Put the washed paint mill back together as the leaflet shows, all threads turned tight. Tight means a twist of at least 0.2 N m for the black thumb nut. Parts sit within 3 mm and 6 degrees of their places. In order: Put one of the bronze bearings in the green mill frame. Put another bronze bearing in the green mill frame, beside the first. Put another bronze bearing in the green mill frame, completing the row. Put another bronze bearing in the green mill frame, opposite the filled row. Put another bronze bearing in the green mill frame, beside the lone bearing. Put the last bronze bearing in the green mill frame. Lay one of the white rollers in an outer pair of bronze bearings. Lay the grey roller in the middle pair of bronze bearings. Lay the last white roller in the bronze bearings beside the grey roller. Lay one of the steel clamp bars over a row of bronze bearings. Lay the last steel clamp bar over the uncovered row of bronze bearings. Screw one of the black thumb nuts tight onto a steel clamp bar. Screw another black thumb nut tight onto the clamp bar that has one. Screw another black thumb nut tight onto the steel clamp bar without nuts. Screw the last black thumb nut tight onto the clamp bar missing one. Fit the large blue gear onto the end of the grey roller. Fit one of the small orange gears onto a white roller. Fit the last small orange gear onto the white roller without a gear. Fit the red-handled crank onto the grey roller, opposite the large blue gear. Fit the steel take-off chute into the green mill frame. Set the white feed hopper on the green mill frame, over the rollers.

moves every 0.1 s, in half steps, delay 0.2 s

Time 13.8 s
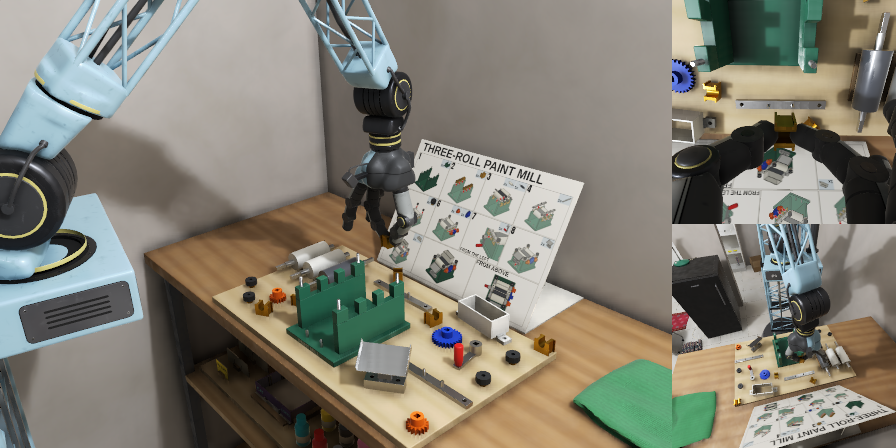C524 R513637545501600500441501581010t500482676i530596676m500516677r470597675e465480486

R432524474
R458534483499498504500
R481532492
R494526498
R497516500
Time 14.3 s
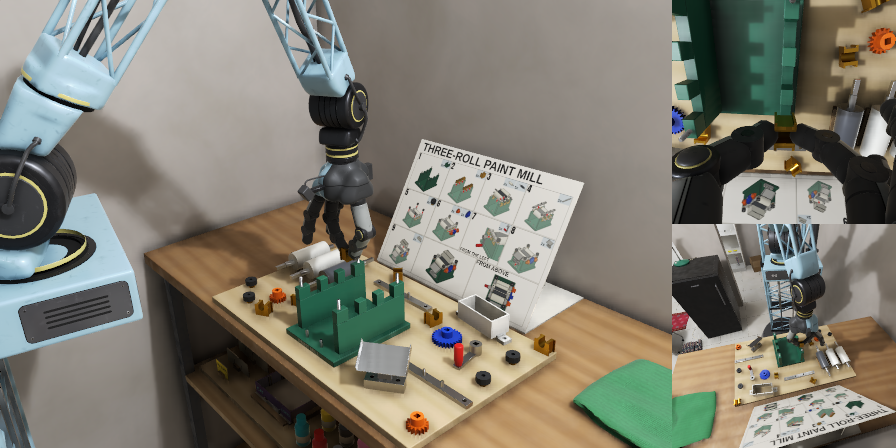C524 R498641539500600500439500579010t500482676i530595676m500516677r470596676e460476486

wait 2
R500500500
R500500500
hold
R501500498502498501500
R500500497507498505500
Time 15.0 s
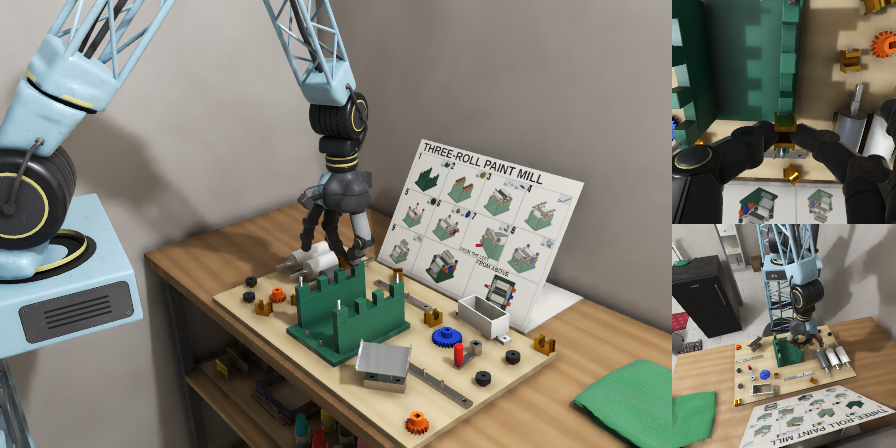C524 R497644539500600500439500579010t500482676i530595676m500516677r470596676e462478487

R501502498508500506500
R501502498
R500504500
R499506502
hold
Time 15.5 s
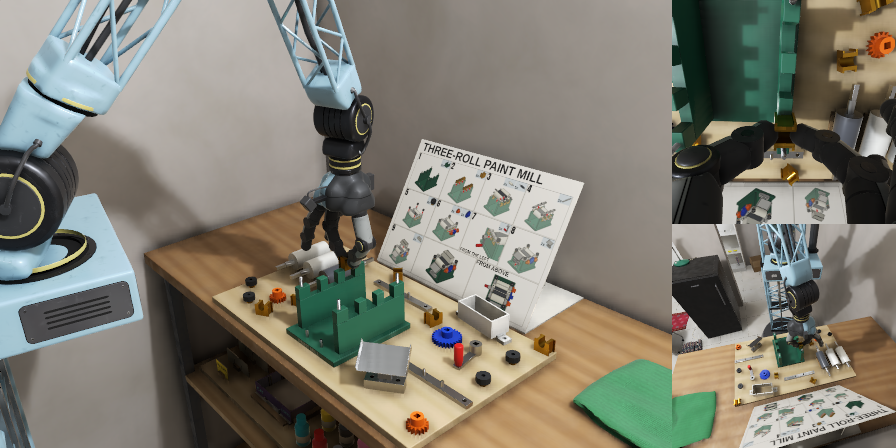C524 R497645538497600504438495579010t500482676i530595676m500516677r470596676e464479483

hold
hold
R498506499
R498514499
R500516500
R500514500
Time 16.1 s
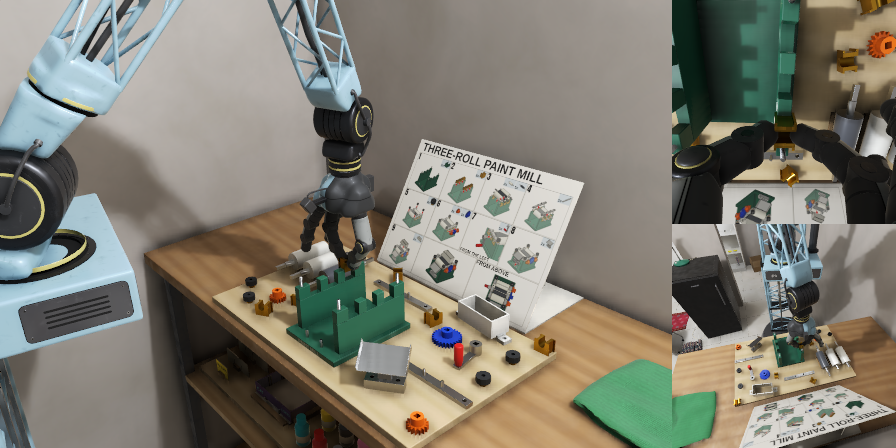C524 R497646538497600504439495579010t500482676i530595676m500516677r470596676e465480483

R500512500
R500512500
R500510500
R500506500
R500502500
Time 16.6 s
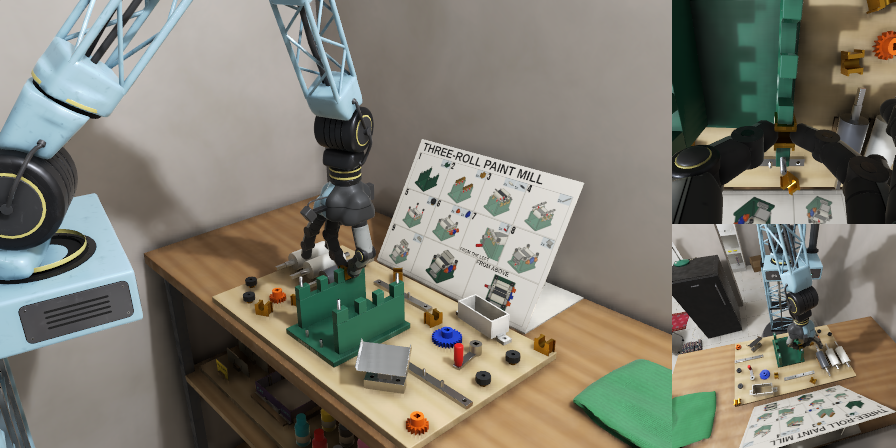C524 R497650539497600504439495579010t500482676i530595676m500516677r470596676e468482485

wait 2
Rt500505498m500494498
Rt500501500m500499500
Rt500499500m500501500
Rt500499500
Rt500499500m500501500
Rt500499500
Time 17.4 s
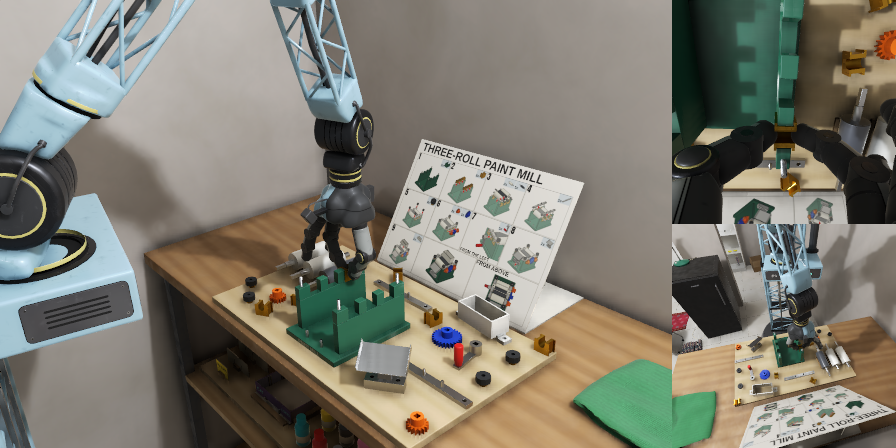C524 R497651539497600504439495579014t500480676i530595676m500518678r470596676e468482486

Rt500494500i500502499m500505500r500502499
Rt500491500i500515492m500509500r500515492
Ri500517491m500508500r500517490
Rt500496500i500516490m500504500r500516490
R500498500t500501500i500517487m500498501r500517487
R500490500t500504499i500512491m500496499r500512491
R498482499t500502500i500509493m500499500r500508493
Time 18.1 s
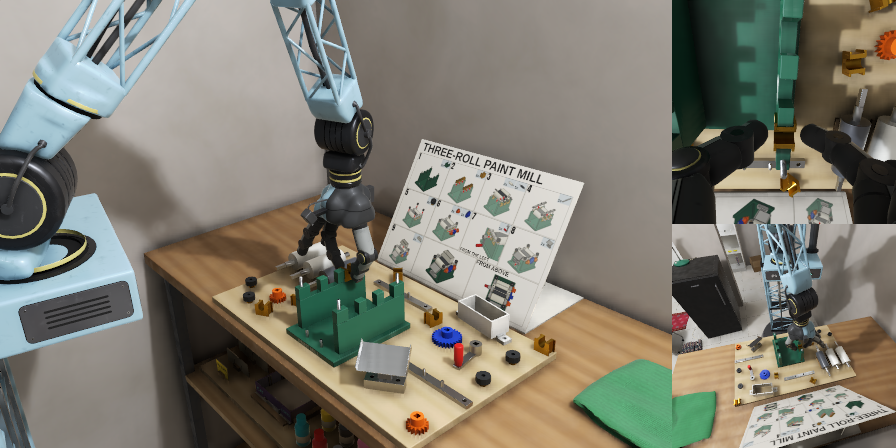C524 R497651539497600504439495579030t500472676i530612667m500526678r470612667e468482486

R489466502m500499500
R471454509498496503500
R435464523494492508500
R404490535491488513500
R402530538488484516500
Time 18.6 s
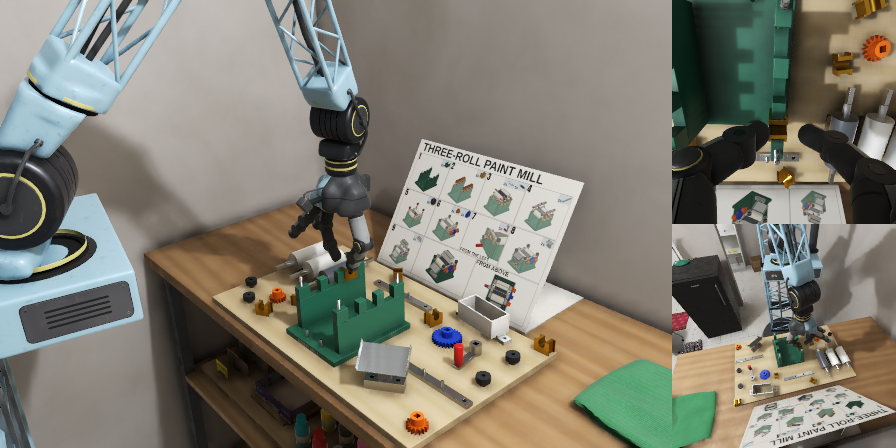C524 R494644539496600503438495578026t500474676i530625657m500524678r470624657e463478484

R418562533487482518500
R453576518490486515500
R480572508493492510500
R492556501495496507500
R497540500498496503500
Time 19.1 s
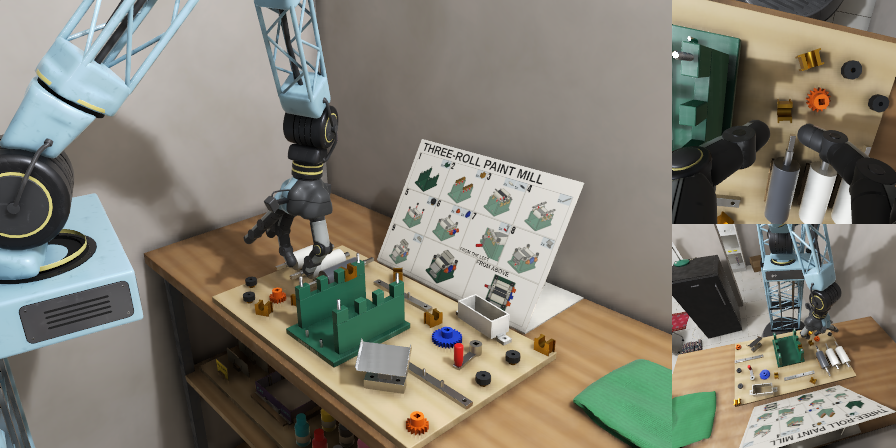C524 R472655547483598491428494569025t500474676i530624657m500523678r470624657e470488498

R500522500
R500510500
R501504498
hold
R500500500
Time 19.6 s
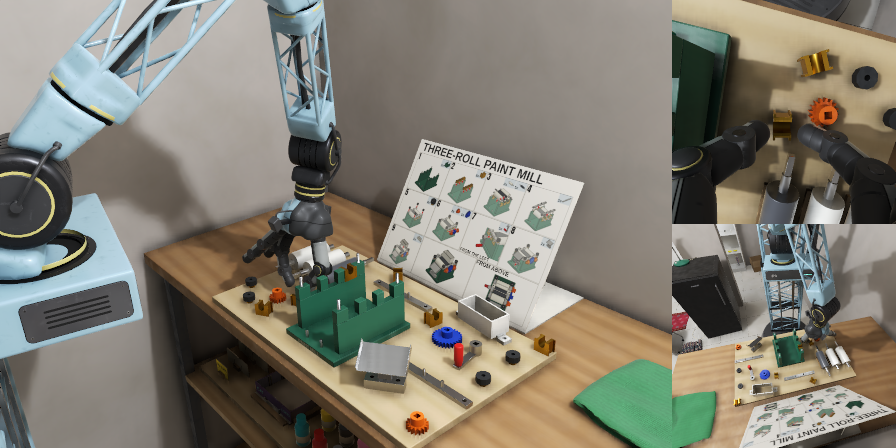C524 R472663547481598489427493568025t500474676i530624657m500523678r470624657e474493502

hold
R500502500
R498512499
R498522499500502500500
R500526500
R500524500
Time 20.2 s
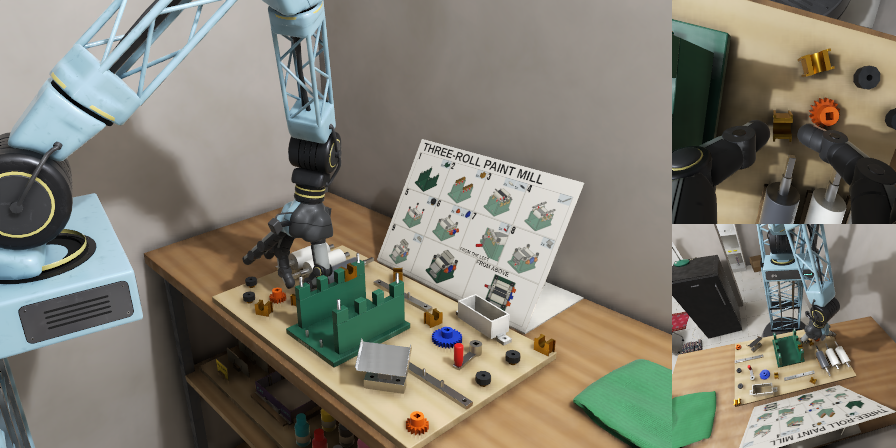C524 R472664547481598489427493568025t500474676i530624657m500523678r470624657e474494502

R500518500
R501512498
hold
R500500500
hold
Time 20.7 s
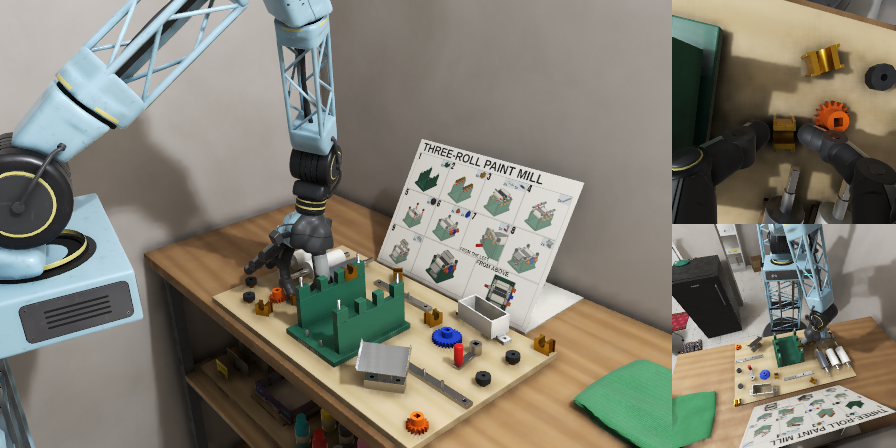C524 R472670547481598489427493568025t500475676i530624657m500523678r470624657e477498505

hold
Rt500502500m500498500
Rt500505500m500495500
hold
Rt500505500m500495500
Rt500505500m500495500
Rt500505500m500499500
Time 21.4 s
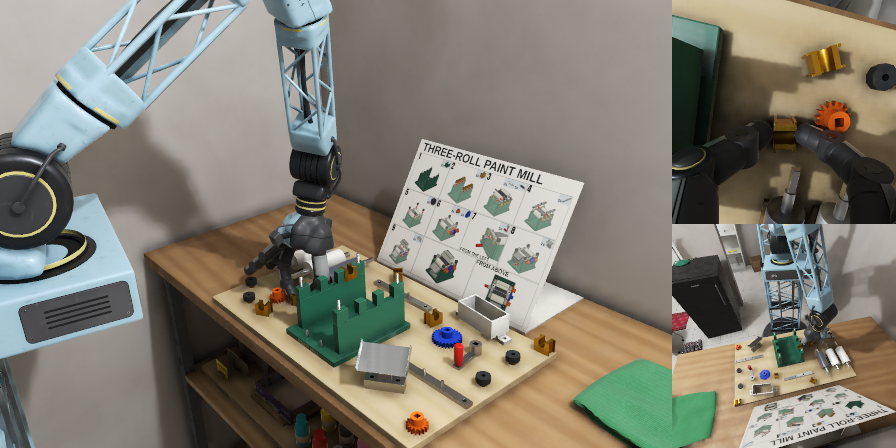C524 R472670547481598489427493568017t500478676i530624657m500519678r470624657e477498505

Rt500502499m500496499r500500501
Rt500504498i500498502m500492497r500498502
Ri500495504r500494505
Rt500506498i500495505m500491497r500493506
Ri500496504r500498502
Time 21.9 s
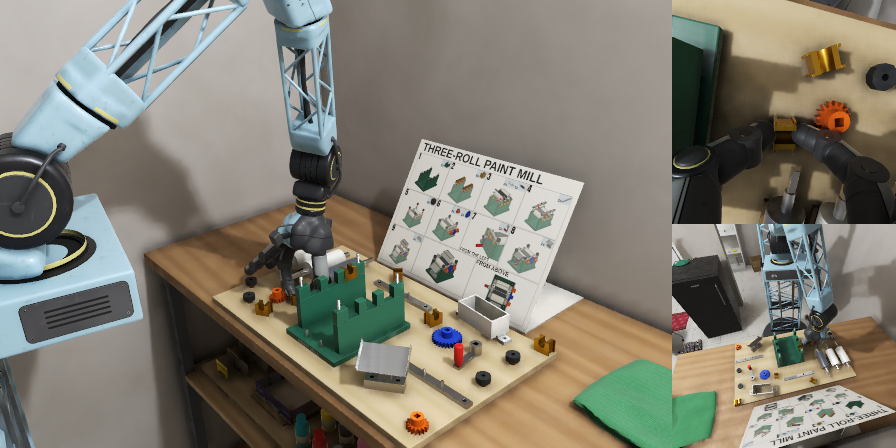C524 R472670547481598489427493568013t500480676i530622659m500517678r470620661e477498505

R500494500i500496503r500501499
R500484500i500498502
R502464497i500497502r500500499
R506442495498502499500i500494504r500499500
R514418488498508496500i500494505r500499500
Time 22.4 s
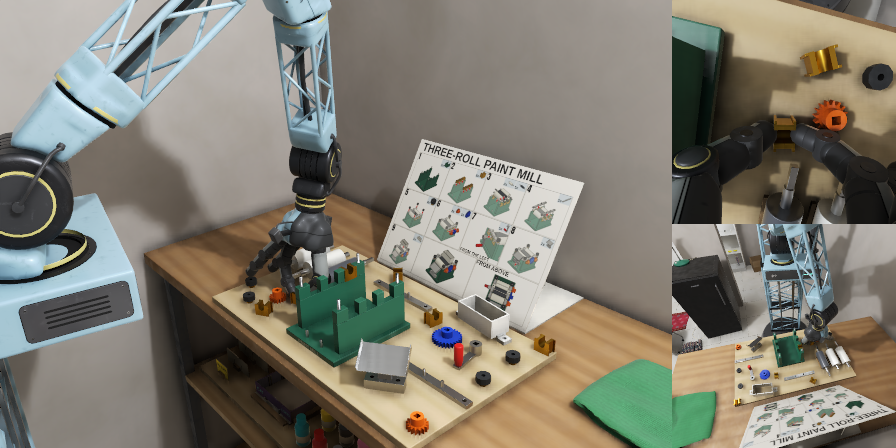C524 R472666547481598489427493568012t500481676i530617664m500517678r470613667e475495503

R525404478497512498500t500506498i500492505m500491497r500501500
R541410463495514497500t500507498i500492505m500489496r500501499
R555428453495514497500t500508497m500488495r500501499
R557456454494512498500t500509497i500494504m500486495r500497502
R552480458496510499500t500510496i500494503m500485494r500494503
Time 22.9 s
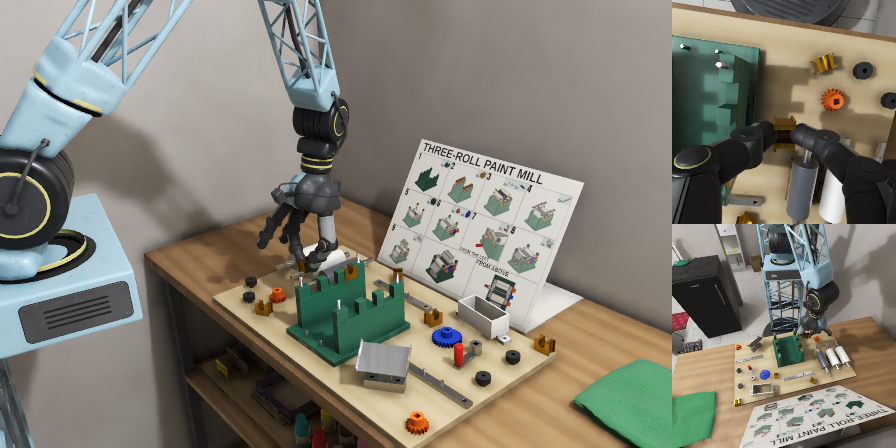C524 R479645541484598489433498575012t500481676i530606671m500516678r470609669e466482492

R536500469r500495503
R521508481498504499500r500496502
R509510491i500497501r500495502
R504508498i500496502r500496502
R500504500i500496502r500495502
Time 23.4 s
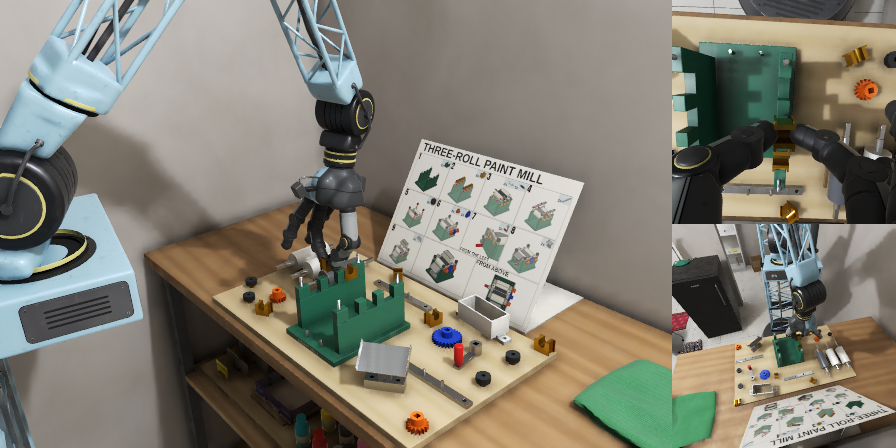C524 R489642532484598488439500579011t500482676i530599674m500516678r470603673e465479485

Rr500495502
R500500500
hold
hold
hold
R500500500505502503500
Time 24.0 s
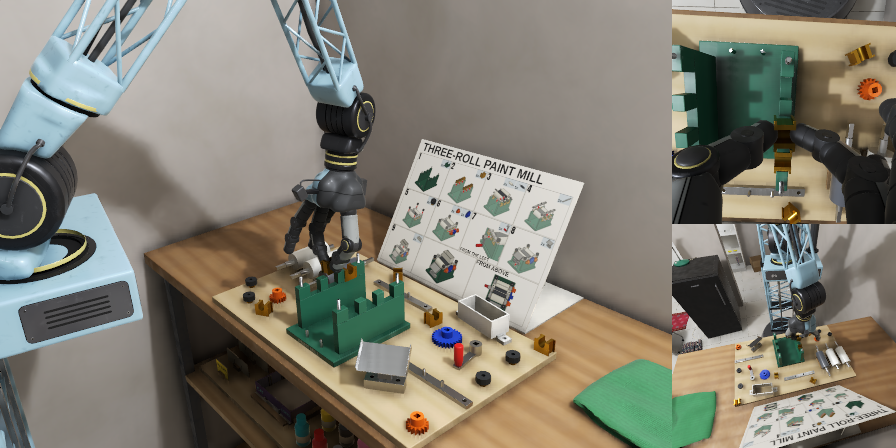C524 R489643532484598487439500579011t500482676i530595676m500516678r470596676e466480486

R500502500509504509500
R501504498
R501504498
R500504500
hold
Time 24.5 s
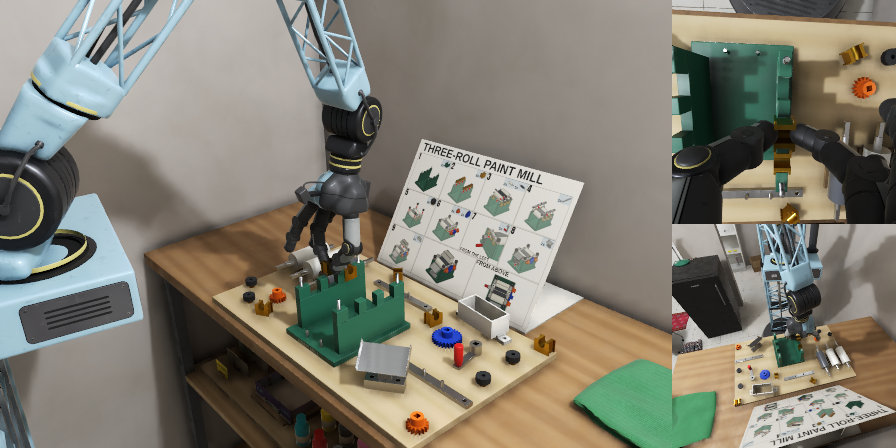C524 R489644533480598491440495580011t500482676i530595676m500516678r470596676e468482482

R500504500
R499504502
R500504500
R501504498
hold
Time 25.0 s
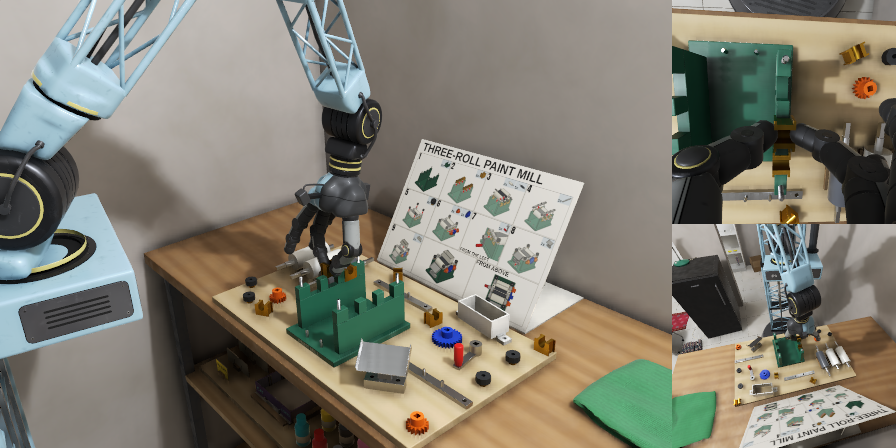C524 R489645533480598491440495580011t500482676i530595676m500516678r470596676e469482483

hold
hold
R498506499
R500512500
R500514500
R500514500
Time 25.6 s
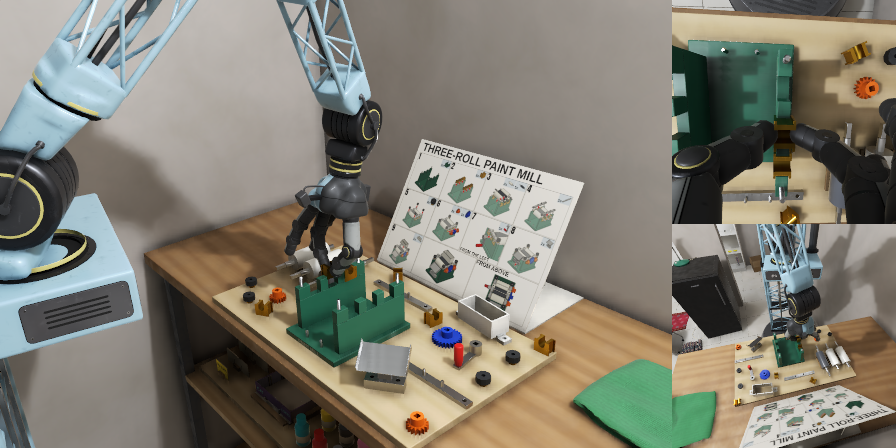C524 R489646532480598491440495580011t500482676i530595676m500516678r470596676e469483483

R498514499
R500514500
R500512500
R500508500
hold
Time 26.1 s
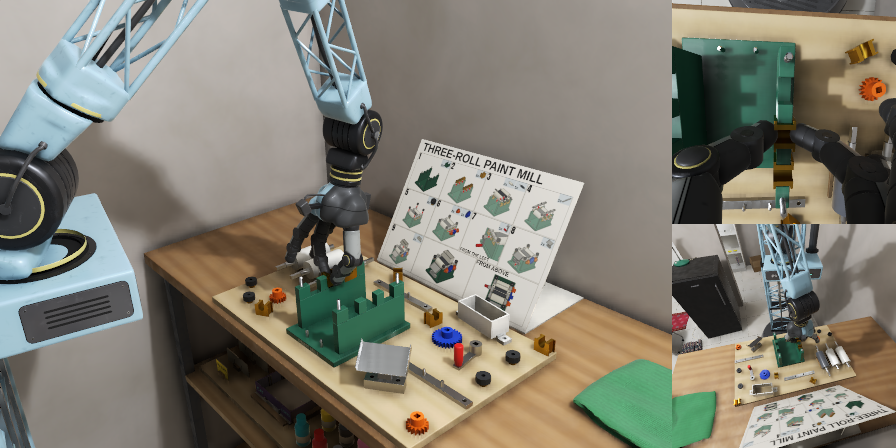C524 R489650532480598491440495580011t500482676i530595677m500516678r470596676e472485484

hold
R500500500t500505498m500493497
Rt500499500m500499500
Rm500501500
hold
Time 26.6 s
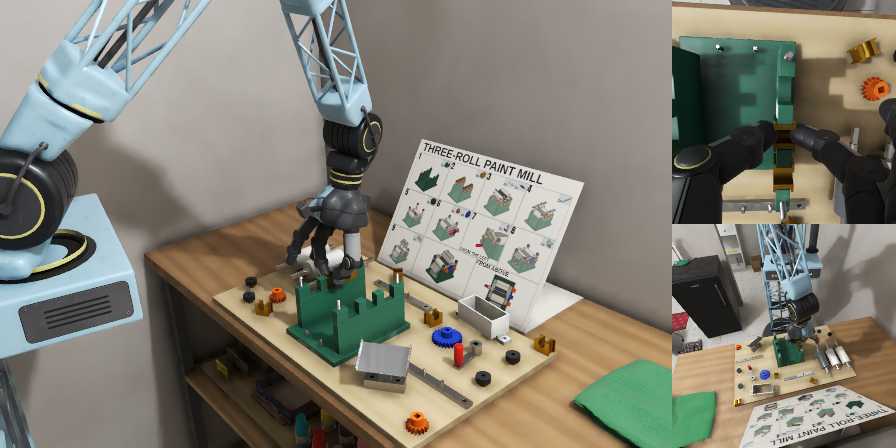C524 R489651532480598491440495580011t500482676i530595677m500516678r470596676e472486485

R500500500t500499500m500501500
Rt500499500m500501500
Rt500495500i500502499m500505500r500502499
Rt500491500i500515491m500509500r500514492
Rt500493500i500517491m500507500r500517491
Rt500496500i500516490r500516490
R500498500t500501500i500515489m500499500r500514490
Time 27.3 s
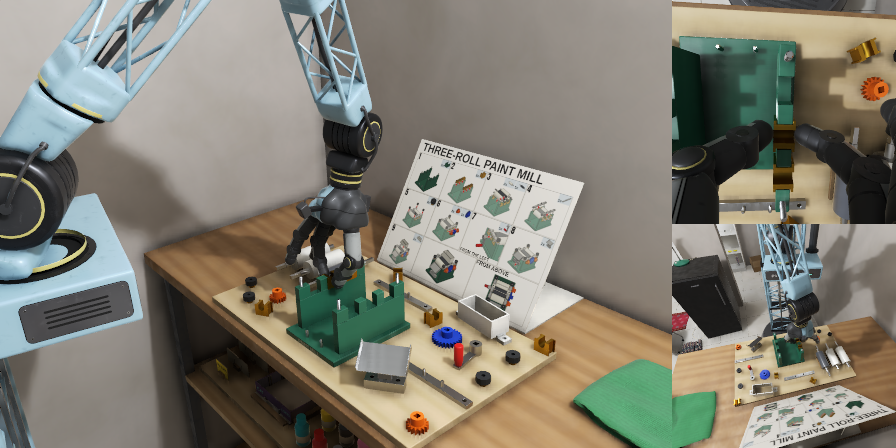C524 R489651532480598491440495580023t500476676i530599675m500522678r470599674e472486485

R500492500i500512490m500498500r500512491
R497484500i500510492
R489466502500506500500r500505496
R472454505500516500500
R439464511498538499500
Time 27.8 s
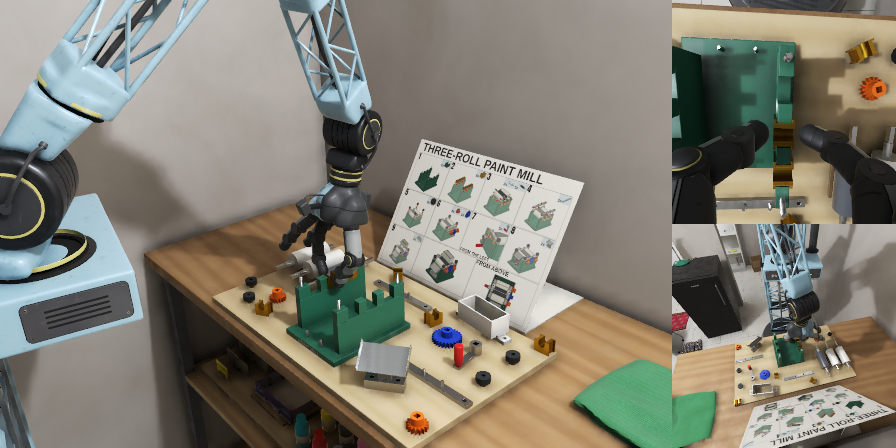C524 R489649532480598491440495580027t500474676i530622659m500524678r470623659e471485484

R412484517498558499500
R406506519498570499500
R411524518497572500500
R421546515496574502500
R432564513497572500500
